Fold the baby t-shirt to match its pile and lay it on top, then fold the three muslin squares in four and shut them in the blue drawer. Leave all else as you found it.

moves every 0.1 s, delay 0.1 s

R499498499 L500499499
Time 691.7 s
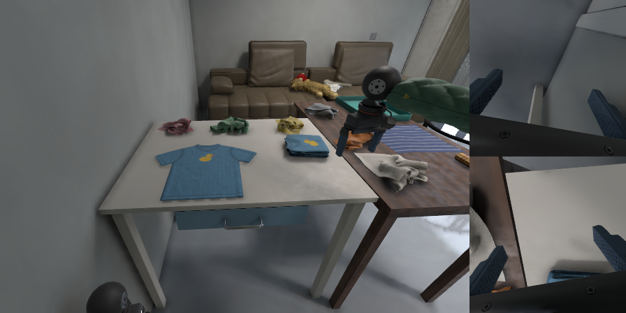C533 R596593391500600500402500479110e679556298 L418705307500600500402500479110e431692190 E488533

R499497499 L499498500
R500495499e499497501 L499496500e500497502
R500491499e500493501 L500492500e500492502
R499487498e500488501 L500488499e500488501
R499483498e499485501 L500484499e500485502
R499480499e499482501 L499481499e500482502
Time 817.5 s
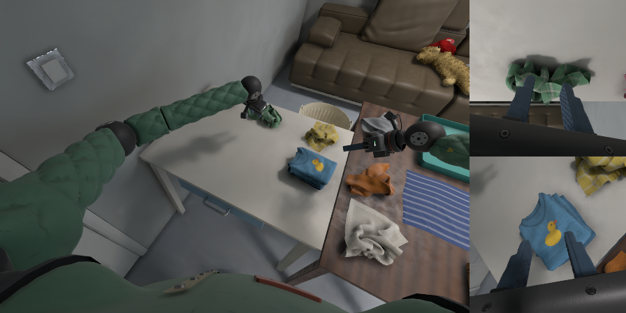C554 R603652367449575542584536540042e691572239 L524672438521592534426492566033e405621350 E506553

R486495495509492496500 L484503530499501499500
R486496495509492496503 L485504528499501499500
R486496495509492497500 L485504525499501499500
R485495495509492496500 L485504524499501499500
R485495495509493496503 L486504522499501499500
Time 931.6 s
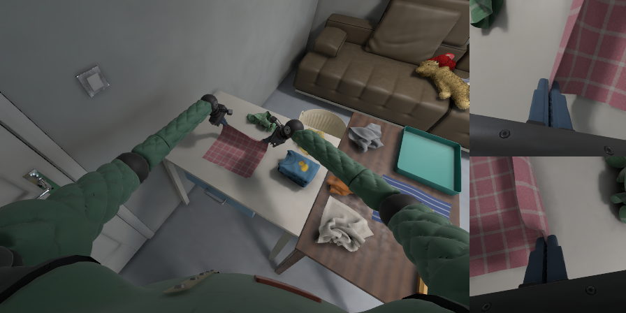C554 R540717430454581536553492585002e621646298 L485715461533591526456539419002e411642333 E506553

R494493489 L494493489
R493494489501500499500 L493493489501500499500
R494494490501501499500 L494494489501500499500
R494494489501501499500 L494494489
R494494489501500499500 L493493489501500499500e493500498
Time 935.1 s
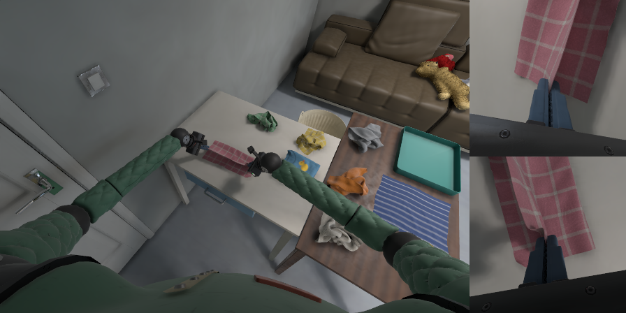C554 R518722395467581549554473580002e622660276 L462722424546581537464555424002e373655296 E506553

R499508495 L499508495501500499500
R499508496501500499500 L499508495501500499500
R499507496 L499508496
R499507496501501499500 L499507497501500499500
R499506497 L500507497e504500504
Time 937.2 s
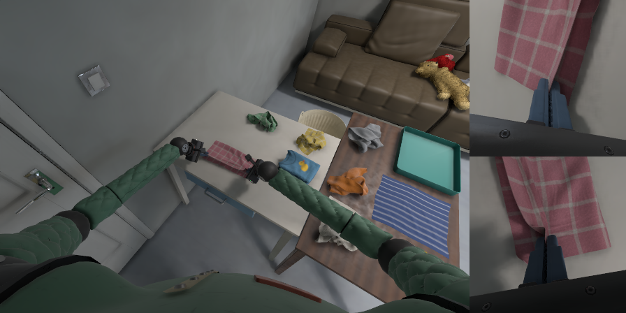C554 R517731393470580552554470578002e618664273 L460731421548579539465557426002e373657293 E506553

R503491502499499501500 L503489504498500501500
R504488504 L504486505498501502500
R505484506499499501500 L506482506497501503500
R506483507498499502500 L506481507497501503500
R507482508498499502500 L507480509497501503500
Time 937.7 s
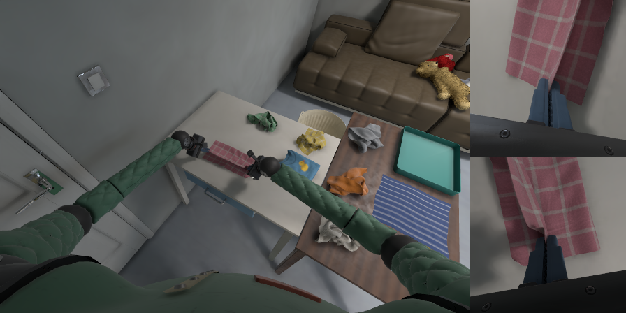C554 R519724395467581549554473580002e621661276 L463724425545582534463553424002e375655298 E506553

R507483508498499502500 L507481509496501503500
R506485508498499502500 L507482510496501503500
R506486509498499502500 L507485510496501503500
R507489509498499503500 L508487511497501503500
R508490511498500503500 L509487511497500503500
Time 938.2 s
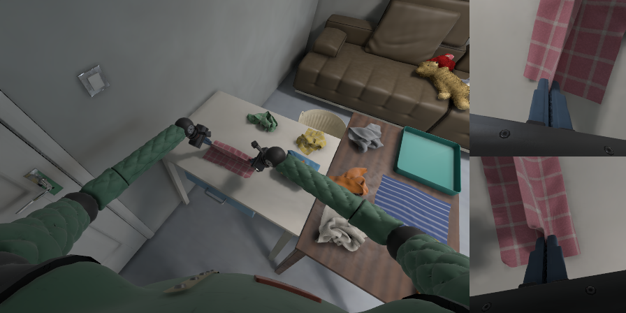C554 R522718400463581546553478582002e625656280 L466716430541587528459545421002e378651307 E506553

R509490512498500502500 L509488513496500503500
R509490513498499502500 L509489514496500503500
R510491514498499503500 L510489515497500503500
R510491515498500503500 L511489516497500504500
R510493515498500503500 L511490516497501504500
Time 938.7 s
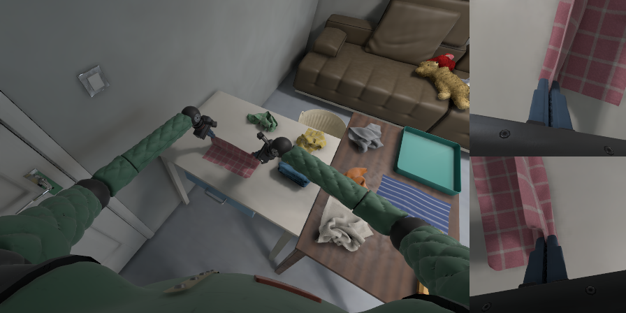C554 R526714407459581543554483583002e626653284 L470712437537590523457538418002e385649315 E506553

R511493516498499503500 L511491517498501503500e525489527
R510494515 L510495516499500503500e523490524
R510496515499500501500 L510495516
R509499515498500501500 L511498515
R510501515 L509501516
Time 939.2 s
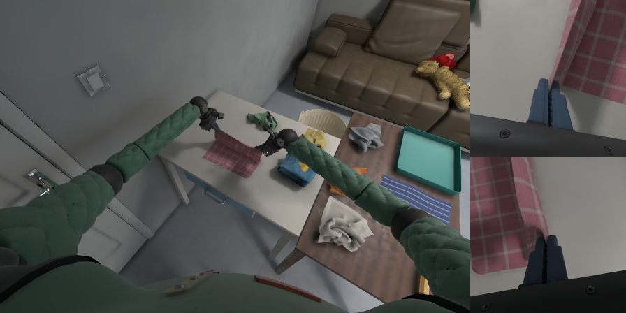C554 R531712416456581540554488584002e627649289 L476709446533592520454534418002e393644325 E506553

R510505515499499501500 L511504517501499501500
R511507516498499501500 L512507517
R511509518 L513509518501500501500
R511511517498500500500 L511511519502500501500
R510513516 L511512518
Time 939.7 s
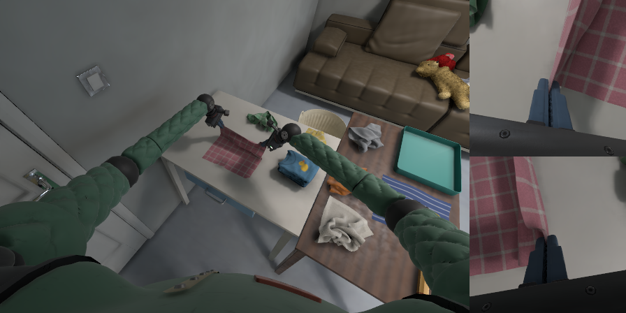C554 R537717425455581536553492585002e623647296 L482715457532592521454534418002e408642333 E506553

R511512517498500500500 L511512518502500500500
R509512515 L510512516
R508512513499499499500 L509512514501499500500
R508511511 L508509512501499500500
R507508510499500499500 L506508509
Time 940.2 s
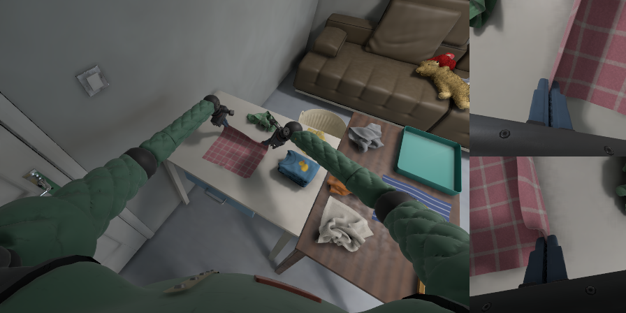C554 R542724434454582533552494585002e617646302 L488722466532592523455536418002e422639339 E506553

R504505506 L504504506501500500500
R502503503 L502502503
L501500500501500500500
R500498499500500500500
R500498499
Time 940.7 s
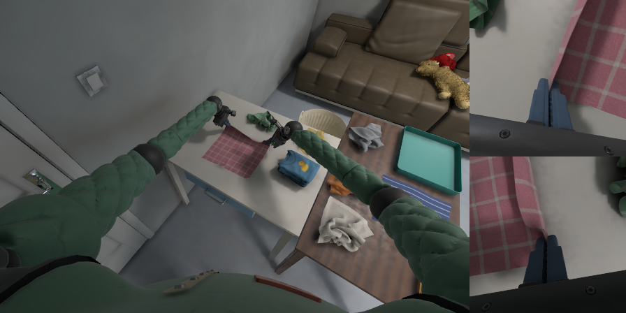C554 R544727436455583533552495585002e615645304 L489724468532592524455537419002e426638340 E506553

hold
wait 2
R499498499
R498498499
hold
hold
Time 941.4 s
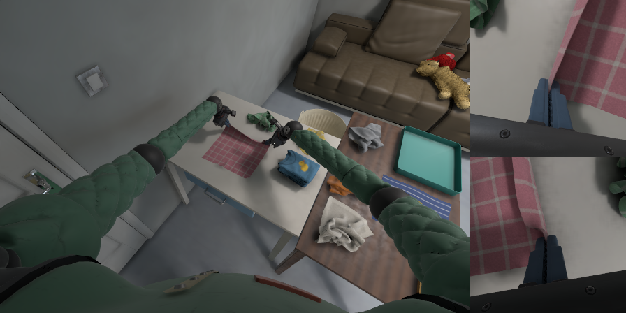C554 R543727436455583533552495585002e614645304 L489724468532592524455537419002e426638340 E506553

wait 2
R499495497 L498495497
R497493495 L497492495
R496491493 L496490494501500499500
R496491493501500499500 L497490493
R496491493 L495490493
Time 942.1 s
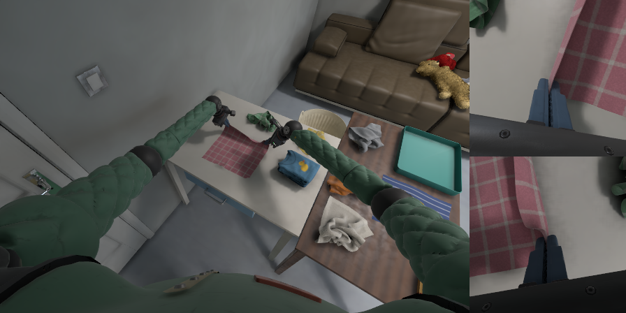C554 R542724434455583533552495585002e617645303 L488722466532591525455538419002e421639338 E506553

R495492492501500499500 L495490493500500499500
R495492492 L495491492501500499500e498497502
R495492491501501500500 L495491491501500499500
R494492491501501500500 L494490491
R494493490501500499500 L495490490500500499500
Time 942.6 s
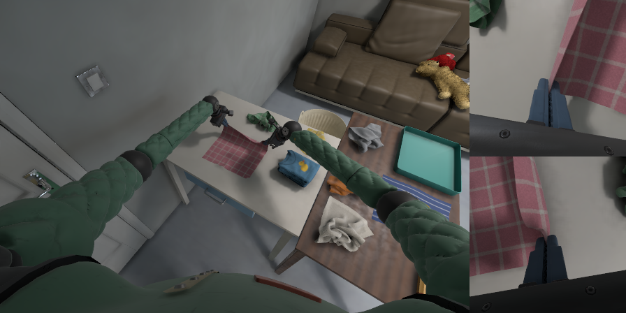C554 R540722431456583535553493585002e619645301 L486718463533591526456539419002e415641336 E506553

R494492490501500499500 L493491489501500499500
R494494489501500499500 L494492489501500498500
R493495489501500499500 L493493489
R493495489501500499500 L493492489501500499500
R494494490502500499500 L494492488501500499500
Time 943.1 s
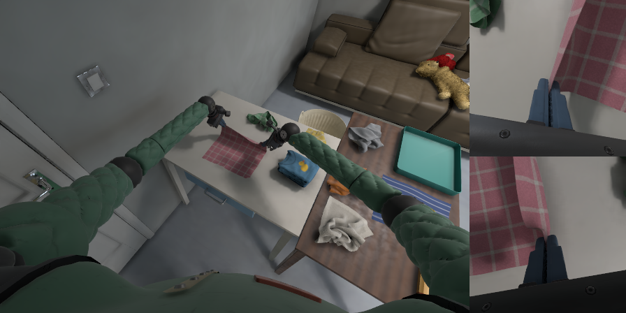C554 R537719426458583536553490584002e622646297 L483714458535590527457541420002e405644330 E506553

R495492490 L494492489501500499500
R495491491501501500500 L494491489501500499500
R495492491501501499500 L494492488501500499500
R495493490501500499500 L492493488501500498500
R494493490502500499500 L493493488
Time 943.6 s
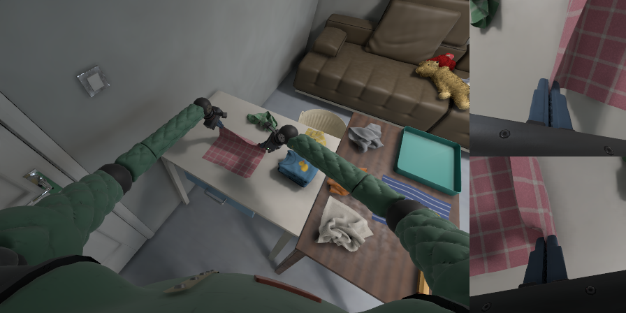C554 R534716421460583539553487584002e625647294 L480711452537588529458544421002e398646325 E506553

R494494489 L492494487501500499500
R493495488501500499500 L492494486501500499500
R494496489501501499500 L492495486501500498500e491501494
R493496489502501499500 L493496486501500498500e491501495
R494497488 L492498486
